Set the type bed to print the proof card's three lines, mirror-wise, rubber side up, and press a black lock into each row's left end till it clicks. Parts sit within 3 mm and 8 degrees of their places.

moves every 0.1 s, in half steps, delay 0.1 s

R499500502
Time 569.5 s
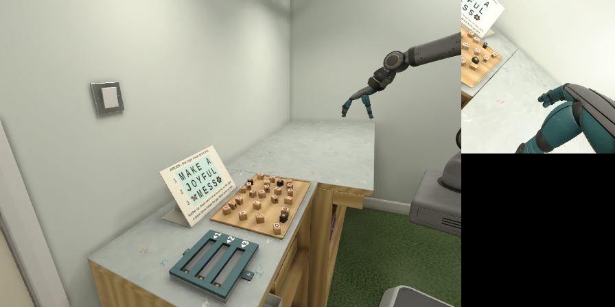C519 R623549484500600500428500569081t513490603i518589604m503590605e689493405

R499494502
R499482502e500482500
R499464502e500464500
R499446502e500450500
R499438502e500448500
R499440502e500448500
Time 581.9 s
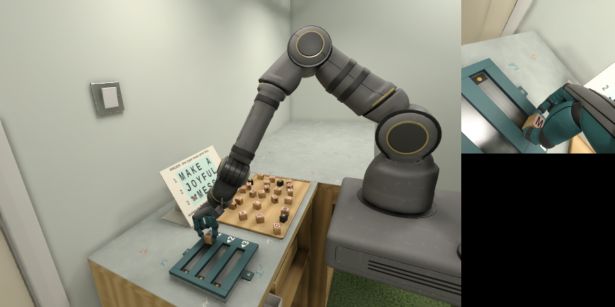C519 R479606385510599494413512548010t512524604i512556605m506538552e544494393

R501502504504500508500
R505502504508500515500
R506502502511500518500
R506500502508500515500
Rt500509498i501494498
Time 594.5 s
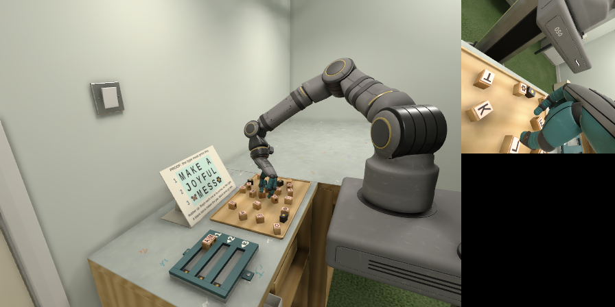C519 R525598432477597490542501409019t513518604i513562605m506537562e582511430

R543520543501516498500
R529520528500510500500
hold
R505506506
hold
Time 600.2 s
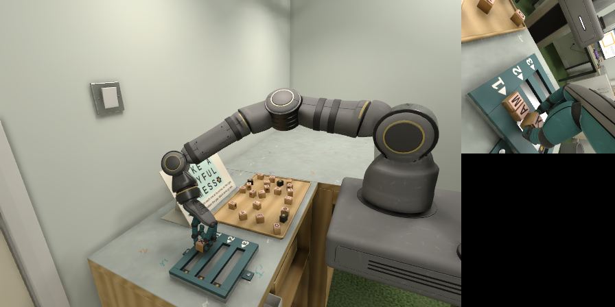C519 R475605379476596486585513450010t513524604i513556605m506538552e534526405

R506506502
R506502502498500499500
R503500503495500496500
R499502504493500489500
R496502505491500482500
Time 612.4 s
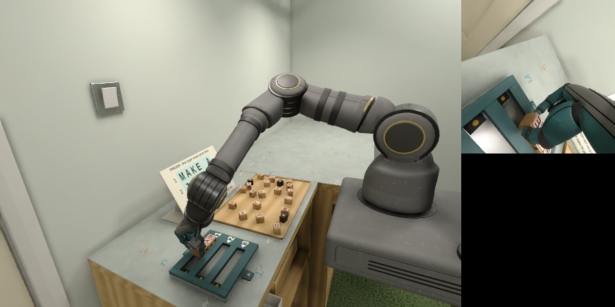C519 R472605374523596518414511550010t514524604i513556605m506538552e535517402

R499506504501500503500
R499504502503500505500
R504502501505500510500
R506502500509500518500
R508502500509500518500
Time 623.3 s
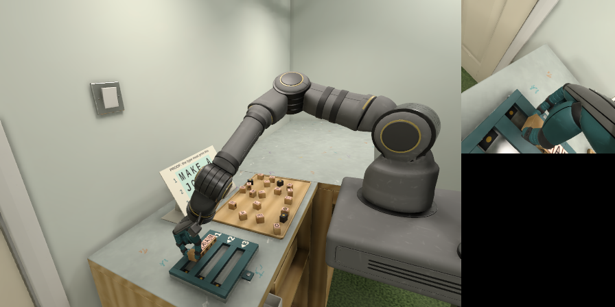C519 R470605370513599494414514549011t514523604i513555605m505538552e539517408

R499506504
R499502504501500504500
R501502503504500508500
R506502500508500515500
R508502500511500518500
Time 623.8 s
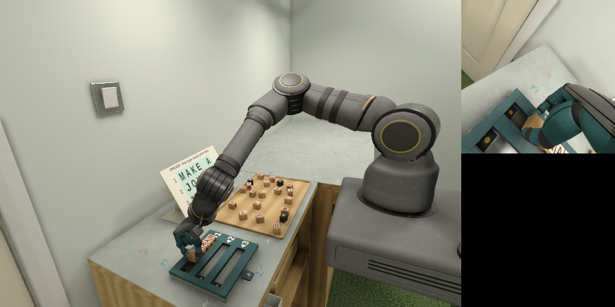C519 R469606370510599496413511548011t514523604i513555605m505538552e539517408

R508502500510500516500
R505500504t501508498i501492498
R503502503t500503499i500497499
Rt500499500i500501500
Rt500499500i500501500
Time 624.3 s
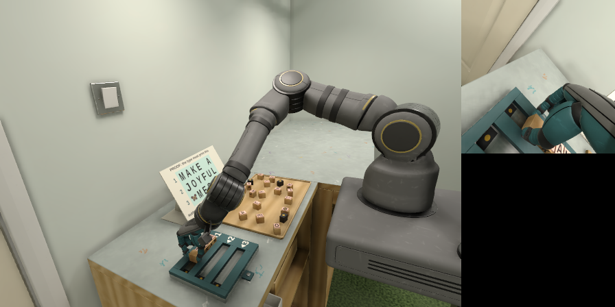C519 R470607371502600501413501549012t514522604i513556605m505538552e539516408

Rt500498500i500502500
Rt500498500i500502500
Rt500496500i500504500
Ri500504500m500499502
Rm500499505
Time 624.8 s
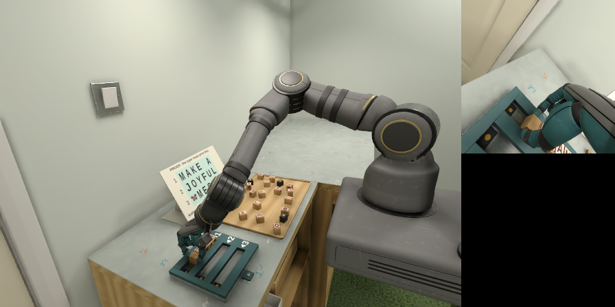C519 R470607371502600501413501549018t514519604i513560605m505538553e539516408

Rt499499500m500498506
Rt499499500m500499506
R499486502m500500505
R501474503e510490507
R504462508500502500500
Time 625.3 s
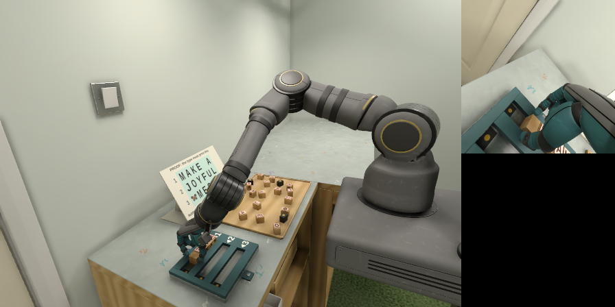C519 R470605371502600501413501549019t513517604i513562605m505536561e539515408

R509458519500506500500m500500501
R517460541500514500500m500500501
R528468565500522500500
R540478594500532500500e550472534
R550488616500538500500e558476541
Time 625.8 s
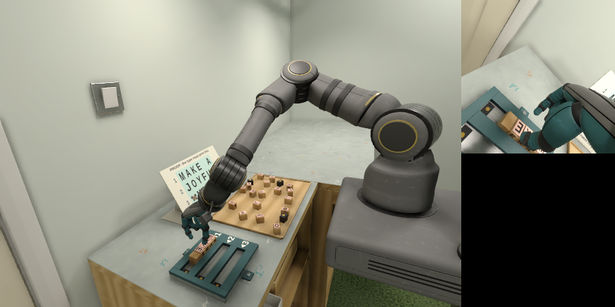C519 R474598378502600501417501556019t513517604i513562605m505536562e544510411

R555496632500544500500e564480543
R558500637499546502500e566480537
R559500640500548500500e563484532
R559500640500548500500e562486530
R559500640500548500500e559490527
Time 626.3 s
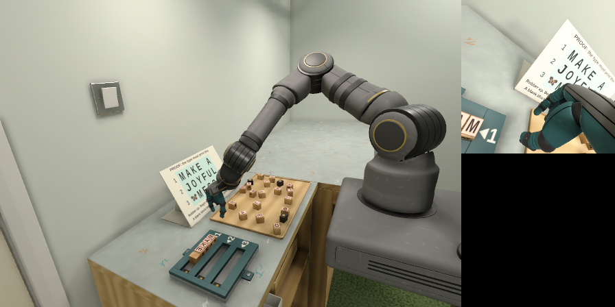C519 R487597410501600499443501582019t513517604i513562605m505536562e560505420

R560500638500546500500e556492522
R560500638502546501500e551494518
R559498640502546501500e545498516
R559498640502548501500e541502517
R557500639500548500500e534508517
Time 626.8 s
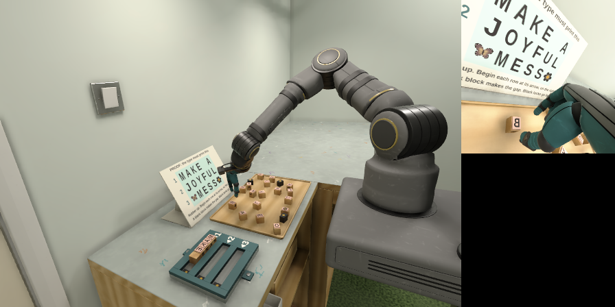C519 R500597440500600499475501597019t513517604i513562605m505536562e572504425

R556502630500546500500e529514515
R552504621502542501500e522518515
R544510602502534501500e514522515
R535516584502528501500e506524514
R524520558500518500500e500524513
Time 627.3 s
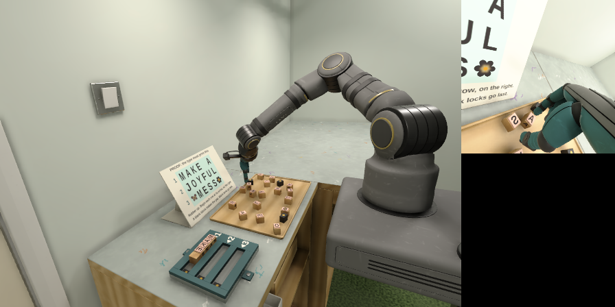C519 R510598463500600499503501600019t513517604i513562605m505536562e576507427

R516520536500512500500
R507512517
R502506507
hold
hold
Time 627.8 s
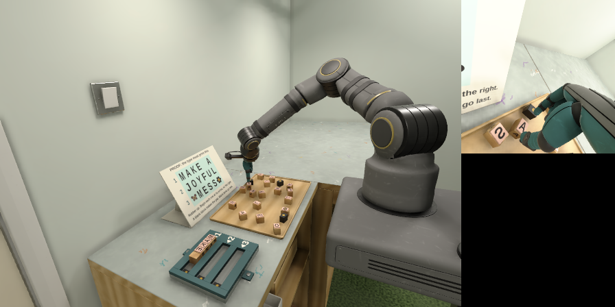C519 R512601470500600499510501599019t513517604i513562605m505536562e576510429

hold
hold
hold
R498500499
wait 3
R501516498500496500500
R501532498500492500500t500502500i500497500
R501542498t500504500i500495500
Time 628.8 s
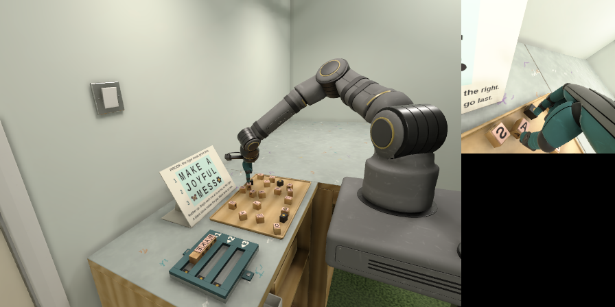C519 R512603469500600499509501600019t513517604i513562605m505536562e576511429

R498536499t500504500i500495500
R500524500t500504500i500495500
Rt500503500i500495500
R500504500t500503500i500494500
R500500500t500501500i500497499
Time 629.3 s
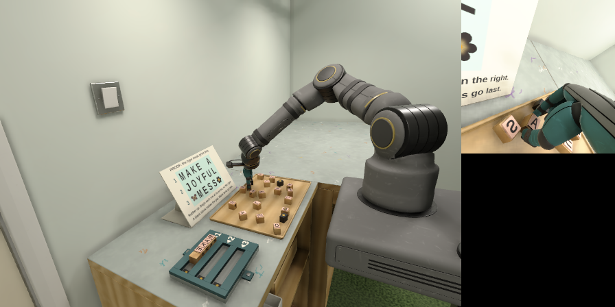C519 R512609469500600499507501600012t513522604i513555606m505536562e574514430

R500494500t500506499i501493498m500500499
R500482500500498500500t501510497i502490496m500500497
R499464497t501511497
R496450492500496500500t501512497i501490497m500500497
R489446476500492500500m500500497e512468487
R481450454498486499500e509468486
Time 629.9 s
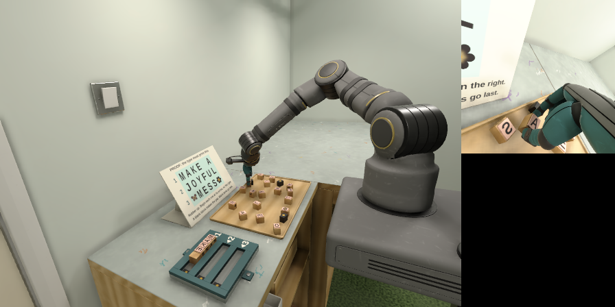C519 R512603469500600499505501600011t513522604i513554605m505537559e576509429

R466464427498478499500m500500497e500472485
R457480403496470499500e490476486
R448494383496464499500e479482485
R444498371496460499500i502489497m500500498e471488485
R442500364494458498500e467492485
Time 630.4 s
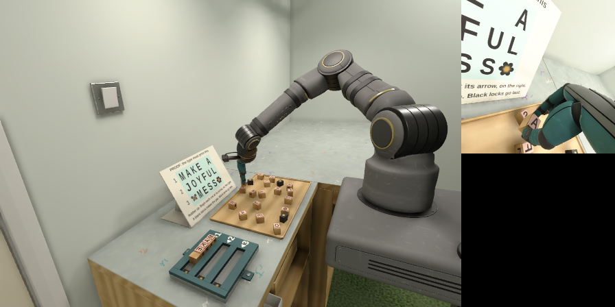C519 R505597453500600498488502599010t513523604i513554605m505537556e575505426

R442500363494458498500e461496486
R442498364494458498500m500501498e457500484
R442500364494458498500e451506483
R440500364494458498500e445510481
R442500364494458498500e442514478
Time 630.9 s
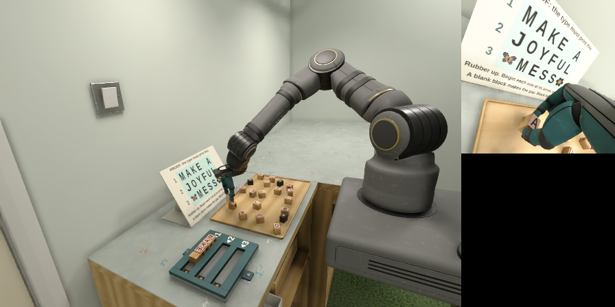C519 R492597423503600495458505591011t513523604i513554605m505537553e566504423

R442498364494458498500e439516475
R442500364496458499500e436520470
R442500364497458497500e434522465
R442500364497458497500e433524460
R446498372495460496500e436526457
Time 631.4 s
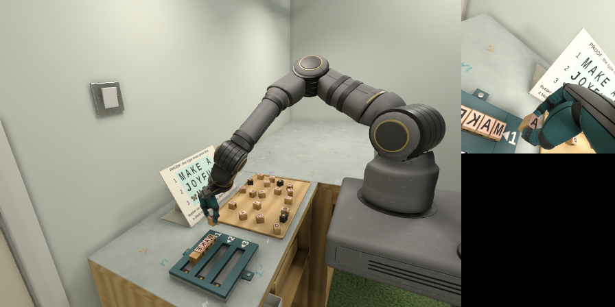C519 R478597390507600494430509571011t513523604i513554605m505538553e549509415

R450498384496464499500e444524457
R460500408496472499500e455522463
R470500428498478499500e465518470
R481506454498486499500
R487514473498490499500
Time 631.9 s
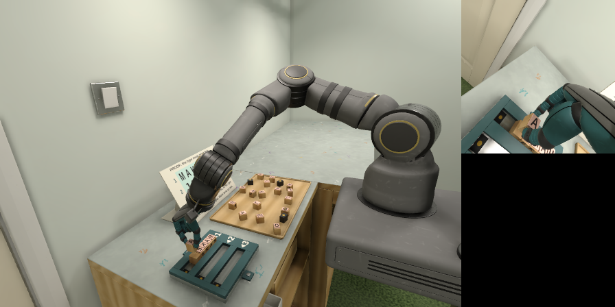C519 R469597370510599494416512553011t513523604i513554605m505538553e540513408

R495524490
R499530497
R500524500
hold
hold
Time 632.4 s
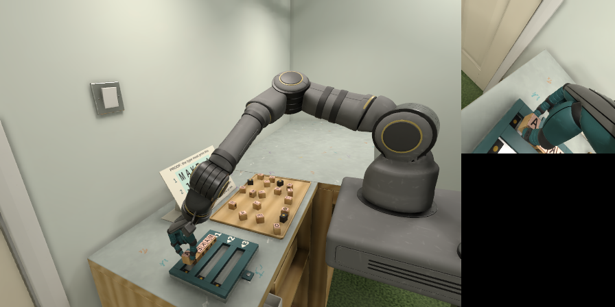C519 R467602366511599494414513550011t513523604i513554605m505538553e537516406

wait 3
R501498503
R503498503
hold
R501498503
hold
hold
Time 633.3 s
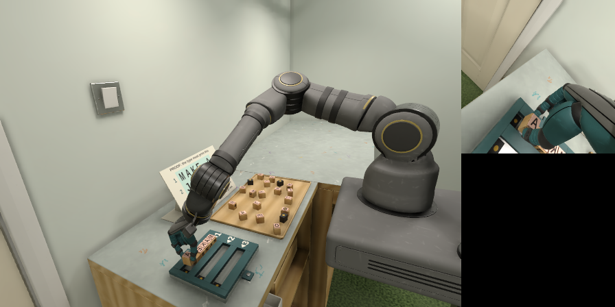C519 R468602366511599494414513550011t513523604i513554605m505538553e538516406

R501504504498502499500
R500508506496504499500
R500512506
R501512504
R501510504
R499506504
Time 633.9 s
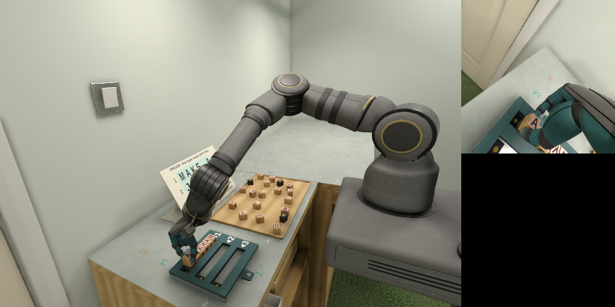C519 R468604367511599492415514551011t513523604i513554605m505538553e537517407

R499504504501500503500
R501504503504500508500
R506506500508500515500
R508508500511500520500
R510506503
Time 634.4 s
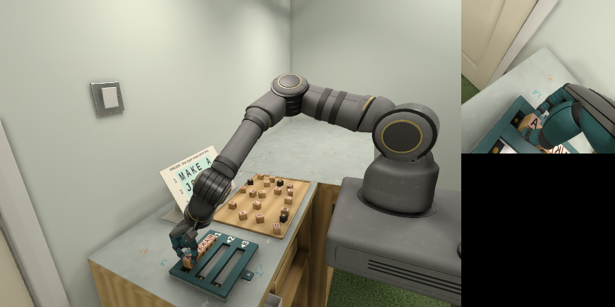C519 R467605367508600494415510551011t513522604i513554605m505538553e537517407

R507504504504500508500t500508498i501492498
Rt500503499i500497499
R501502503t500499500i500501500
Rt500499500i500501500
Rt500498500i500502500
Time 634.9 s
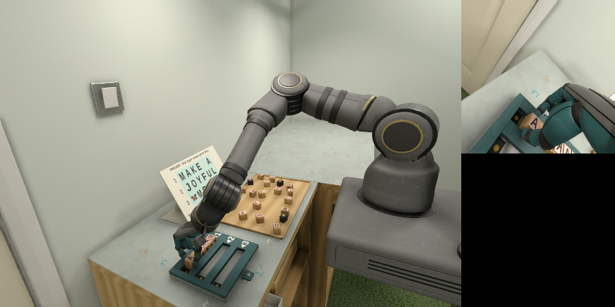C519 R468607368501600497414502551012t513522604i513555605m505538553e537517406

Rt500498500i500502500
Rt500496500i500504500
Rt500497500i500504500m500499502
Rm500500505
Ri500502500m500500505
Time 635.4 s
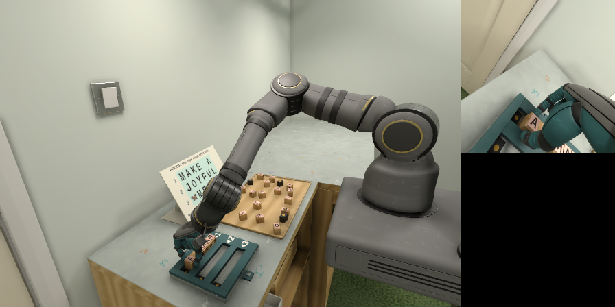C519 R468607368501600497414502552018t513518604i513559605m505537553e537517406

R502496501m500500505
R502486501m500500505
R501474503
R503462509500504500500m500500503e514482509
R511458520500506500500
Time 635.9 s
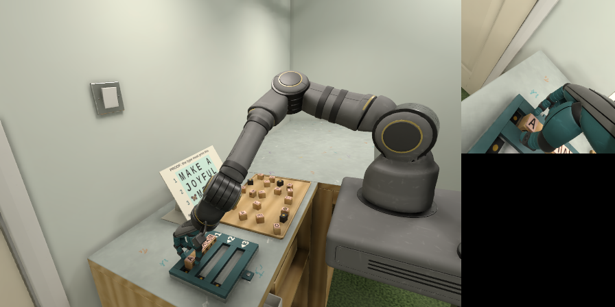C519 R469605368501600497414502551019t513517604i513561605m505537561e538516406

R524460543500514500500
R539468569502522501500
R558480596502532501500e557464539
R576490614500538500500e570466545
R588496626500542500500e577468547
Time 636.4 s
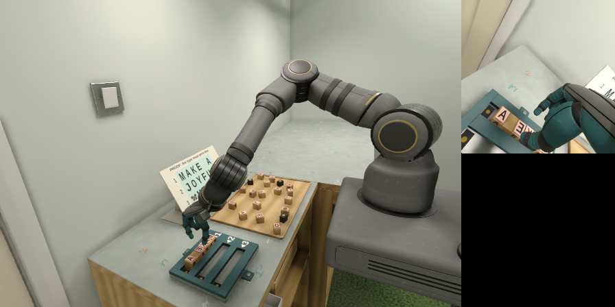C519 R474597378500600498421501561020t513517604i513561605m505537562e545509411

R596498628501544498500e584466541
R602500628503546499500e584466533
R606500625503548499500e587468525
R609500622503548499500e588468519
R610500616501546498500e588468513
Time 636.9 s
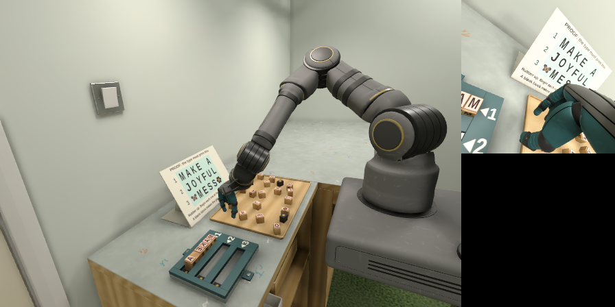C519 R495597405499600498445501584020t513517604i513561605m505537562e564502420

R615500614501546498500e588470507
R619500610501546498500e587470498
R622500607501546498500e585472491
R623502601503546499500e579476487
R621506594503544499500e571482487
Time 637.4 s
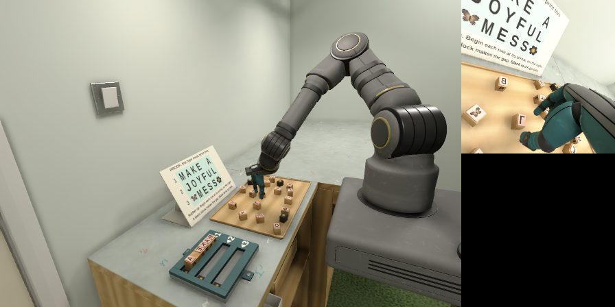C519 R520597430500600499477501597020t513517604i513561605m505537562e583495421

R616510586501540498500e560488489
R599514571501534498500e548496494
R581518555501528498500
R558522537500520500500
R537520522500512500500
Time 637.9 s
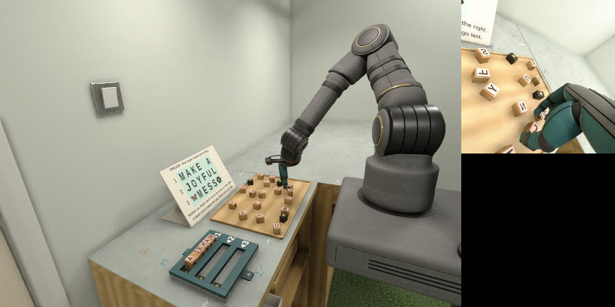C519 R545600448500600499508501600020t513517604i513561605m505537562e597493419

R518514510500506500500
R507506504
hold
hold
hold
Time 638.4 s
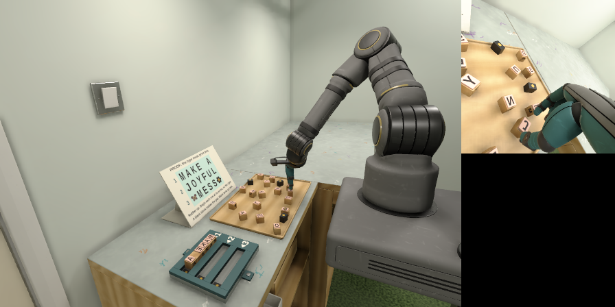C519 R549602450500600499512501599020t513517604i513561605m505537562e598494420

hold
hold
R496500499
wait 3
R499516502500504500500
R502530501500506500500t500502500i500497500
R502538501t500504500i500495500
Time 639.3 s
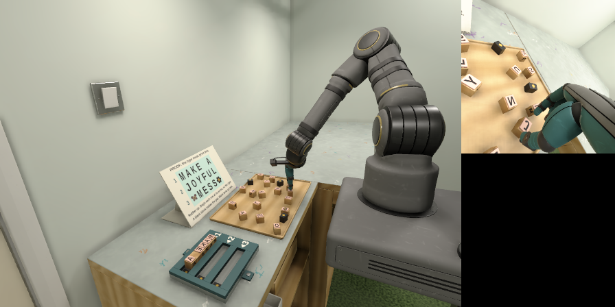C519 R549604450500600499513501599019t513517604i513561605m505537562e597496422

R499536502t500504500
R499524502t500504500i500495500
Rt500503500i500495500
Rt500503500i500495500
Rt500501500i500497499
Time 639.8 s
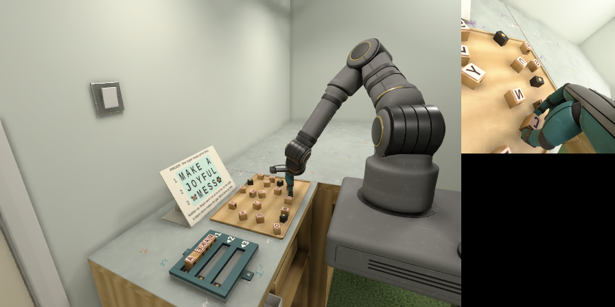C519 R549609450500600499514501599013t513521604i513556606m506537562e596500425

R498492499t500506499i501494498m500500499e505500497
R498484499t501510498i502491497m500500497
R497466497500502500500t501511497
R494452492500506500500t501512497i501490497m500500497
R481446479500518500500m500500497
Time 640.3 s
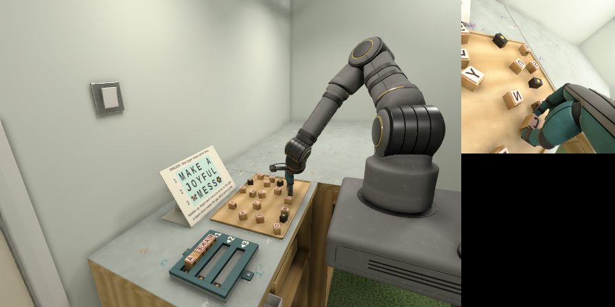C519 R549607450500600499514501599011t513522604i514554605m506537560e597499423

R464450461498532499500
R442462438497552501500m500500497e443504507
R426476416496570501500e417528524
R411488397495584503500e394550530
R402496386495590503500m500500498e378560523
